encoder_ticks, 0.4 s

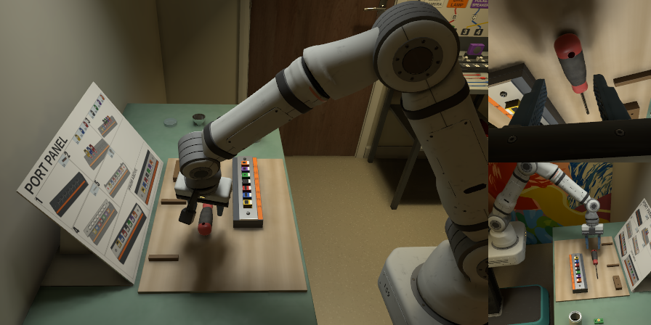R joints 13 29 104 -29 47 -70, 565 -202 80, -2 -36 -93, 98 -21 6, 51. Torso joints 461. Base. Camera 529 409 674, -6 -80 -60, -100 5 3
2199,2379,3228,1716,2588,1247,51,461,0,0,2048

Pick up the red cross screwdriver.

2186,2383,3227,1706,2591,1158,51,461,0,0,2048
